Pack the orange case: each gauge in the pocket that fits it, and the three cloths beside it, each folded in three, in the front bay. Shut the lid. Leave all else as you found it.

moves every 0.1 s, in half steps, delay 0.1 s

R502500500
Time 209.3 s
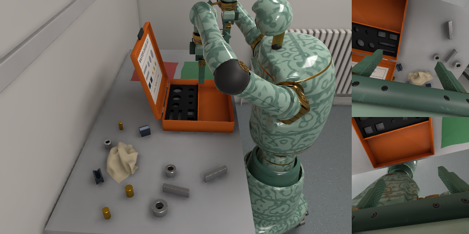C538 R554626547501600500507500600110e562601612 L522630477500600501493501400110e536593409

L501502496
L504504491500498500495
L506510480500494500500
L508516470500490500493
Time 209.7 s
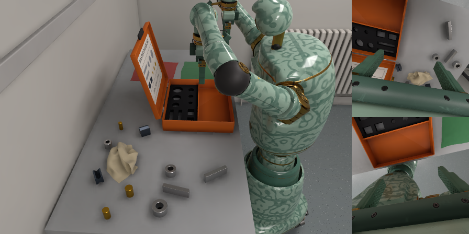C538 R554626547501600500507500600110e562601612 L522631476500600501494501400105e536594408

L512522457500488500500
L513530444500484500491
L515536434500482500500
L517540425498480500492
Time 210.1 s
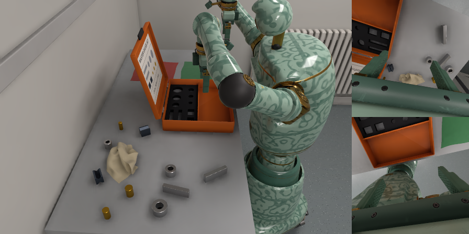C538 R554626547501600500507500600110e562601612 L525637466500600501504501400089e538598399

L519542423498478500500
L521544422500476498492
L521544422500476498500
R500498500 L519542421498478498492
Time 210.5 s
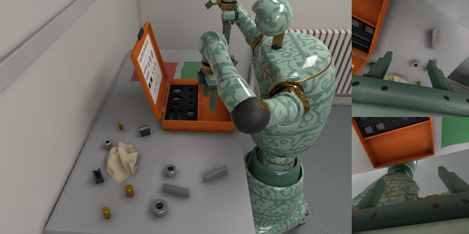C538 R554626547501600500507500600110e562601612 L528646450500600501521501402073e545606384

L519542423498478500500
L519544425498478500493
L519550431498480500500
L516554438498484498495
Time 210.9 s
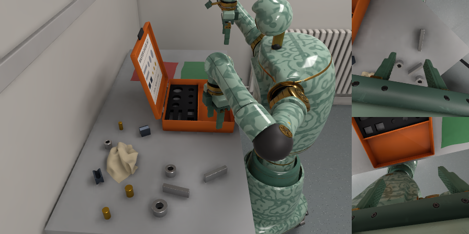C538 R554626547501600500507500600110e562601612 L532656434500600501536501407058e557617371

L512560451500486500500
L509566462500488500496
L507574474
L505582485498496500500
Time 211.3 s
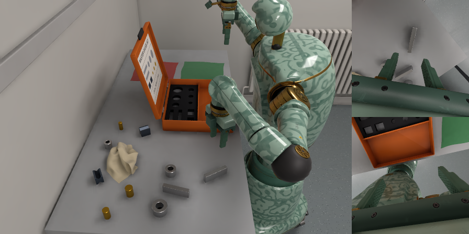C538 R554626547501600500507500600110e562601612 L534669424500600501545501411049e568628363

L503582493
L502576498500500500496
L500564500
L500554502
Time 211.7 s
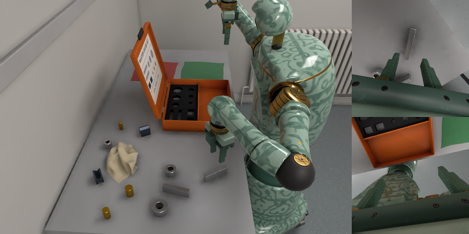C538 R554626547501600500507500600110e562601612 L534686423501600500546500411045e572634362

L502538502
L502524500
L500512500
L500504500
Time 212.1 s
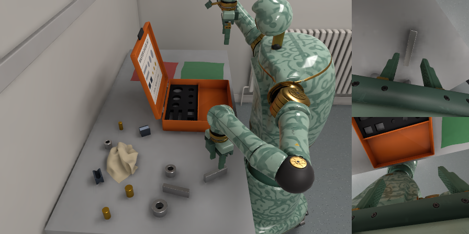C538 R554626547501600500507500600110e562601612 L534694423500600500546500411045e572636361

hold
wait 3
L500504500
L500510500500500500497
L502522500
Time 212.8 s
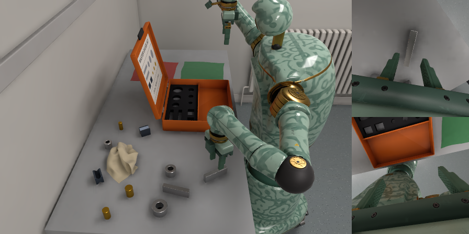C538 R554626547501600500507500600110e562601612 L534694423500600500546500411045e572636361

L502532502500498500496
L500542502
L500548502
L500544500500500502500
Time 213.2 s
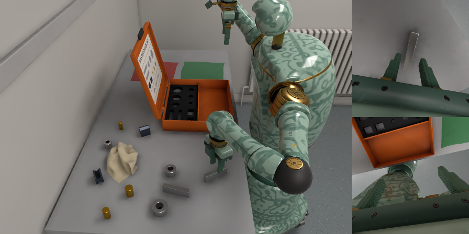C538 R554626547501600500507500600110e562601612 L534701423501600500546500411038e571638362

L502536500500500502497
L502524502e494498501
L500516502
hold
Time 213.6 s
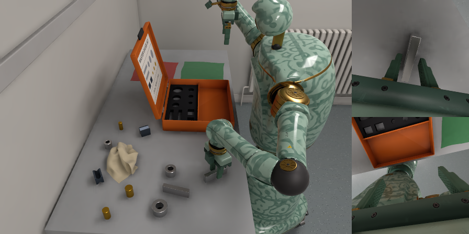C538 R554626547501600500507500600110e562601612 L534709423500600500546500411035e569639362

L502502500
hold
hold
L500498500500500500465
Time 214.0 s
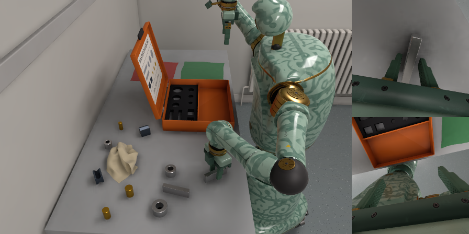C538 R554626547501600500507500600110e562601612 L534710423500600500547500412035e569639362

hold
hold
hold
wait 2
L500494500
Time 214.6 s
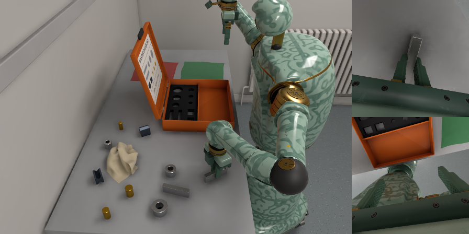C538 R554626547501600500507500600110e562601612 L534710423500600500547500412016e569639362

L500488502
L498476502
L498466502
L497452505
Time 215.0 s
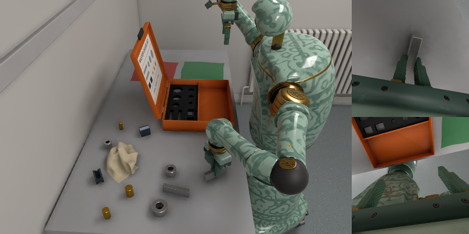C538 R554626547501600500507500600110e562601612 L534707423500600500546500411016e569638362

L495442507
L493436507500498500500
L492434512
L488438521500494500500
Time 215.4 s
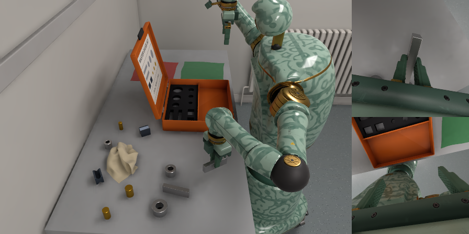C538 R554626547501600500507500600110e562601612 L533695425500600500547500412016e569636362

L484446530500490500500
L482458540500486500500
L477468549500482500500
L474480560500476500500
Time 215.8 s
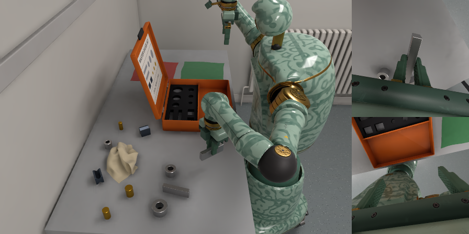C538 R554626547501600500507500600110e562601612 L529685432500600500554500416016e561631366

L471488569500474502500e426474548
L472494573500472502500e426478556
L470494573500472502500e428488559
L470496573502472500500e435492560
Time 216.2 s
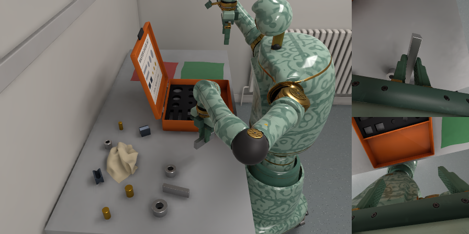C538 R554626547501600500507500600110e562601612 L523683446500600499569500428016e546625376

L470496573502472500500
L470496573500470502500
L470496573500470502500
L470494573500470502500
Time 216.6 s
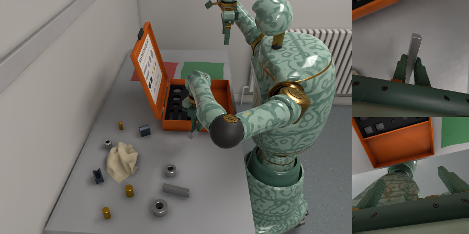C538 R554626547501600500507500600110e562601612 L517683461500600499583499444016e533624390

L470496573502472502500
L470496573502472502500
L468494574500472502500
L468494574500470500500
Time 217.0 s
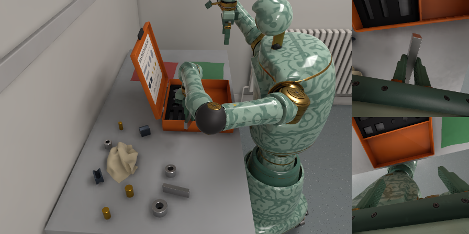C538 R554626547501600500507500600110e562601612 L511682477500600500593500463016e524624404

L468496574500470502500
L470498571500472502500
L467498570500474502500
L464506564502478502500
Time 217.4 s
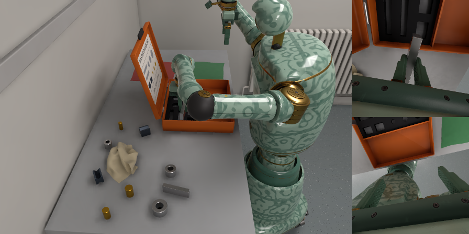C538 R554626547501600500507500600110e562601612 L504682492501600499598499483016e518625420

L459514561502484502500
L454522554500492502500
L453530550500496502500
L461536539
